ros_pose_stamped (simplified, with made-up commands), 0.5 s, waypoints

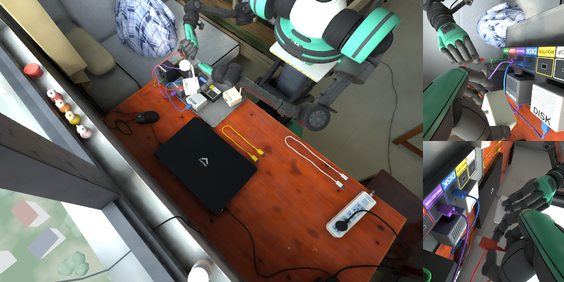R 440 -366 148, 85 -7 -52, 7 100 -1, 3, tips 19 34 106, 20 60 107, 7 45 62, -10 43 55, -22 42 51. L 486 -204 147, 55 -39 -74, 53 84 -5, 55, tips 17 -13 124, 22 -83 125, 5 -83 125, -12 -79 122, -27 -78 109. Base. Camera 838 285 878, -26 -32 -91, -72 69 -3
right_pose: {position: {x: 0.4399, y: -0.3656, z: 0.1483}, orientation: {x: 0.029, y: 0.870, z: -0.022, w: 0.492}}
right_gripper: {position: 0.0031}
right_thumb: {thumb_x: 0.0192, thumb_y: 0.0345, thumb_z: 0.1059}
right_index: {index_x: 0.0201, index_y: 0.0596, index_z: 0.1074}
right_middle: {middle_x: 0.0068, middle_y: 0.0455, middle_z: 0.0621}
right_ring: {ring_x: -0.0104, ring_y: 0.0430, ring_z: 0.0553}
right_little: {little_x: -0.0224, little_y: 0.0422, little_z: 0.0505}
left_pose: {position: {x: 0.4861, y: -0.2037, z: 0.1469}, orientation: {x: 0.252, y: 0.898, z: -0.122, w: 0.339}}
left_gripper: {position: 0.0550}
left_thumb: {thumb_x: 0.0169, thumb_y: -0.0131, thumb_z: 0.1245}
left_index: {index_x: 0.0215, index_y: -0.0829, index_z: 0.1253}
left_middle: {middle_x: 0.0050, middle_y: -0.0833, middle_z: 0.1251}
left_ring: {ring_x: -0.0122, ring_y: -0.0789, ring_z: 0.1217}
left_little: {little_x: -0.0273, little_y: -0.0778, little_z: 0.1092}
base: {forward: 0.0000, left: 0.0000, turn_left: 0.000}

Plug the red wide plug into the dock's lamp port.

right_pose: {position: {x: 0.4422, y: -0.3766, z: 0.1097}, orientation: {x: 0.009, y: 0.848, z: -0.029, w: 0.529}}
right_gripper: {position: 0.0005}
right_thumb: {thumb_x: 0.0212, thumb_y: 0.0486, thumb_z: 0.0988}
right_index: {index_x: 0.0211, index_y: 0.0453, index_z: 0.0986}
right_middle: {middle_x: 0.0068, middle_y: 0.0454, middle_z: 0.0622}
right_ring: {ring_x: -0.0106, ring_y: 0.0430, ring_z: 0.0544}
right_little: {little_x: -0.0220, little_y: 0.0421, little_z: 0.0507}
left_pose: {position: {x: 0.4859, y: -0.2034, z: 0.1477}, orientation: {x: 0.251, y: 0.898, z: -0.123, w: 0.341}}
left_gripper: {position: 0.0399}
left_thumb: {thumb_x: 0.0202, thumb_y: -0.0702, thumb_z: 0.0994}
left_index: {index_x: 0.0207, index_y: -0.0488, index_z: 0.1165}
left_middle: {middle_x: 0.0044, middle_y: -0.0627, middle_z: 0.1203}
left_ring: {ring_x: -0.0113, ring_y: -0.0698, ring_z: 0.1198}
left_little: {little_x: -0.0274, little_y: -0.0776, little_z: 0.1092}
base: {forward: 0.0000, left: -0.0001, turn_left: 0.000}
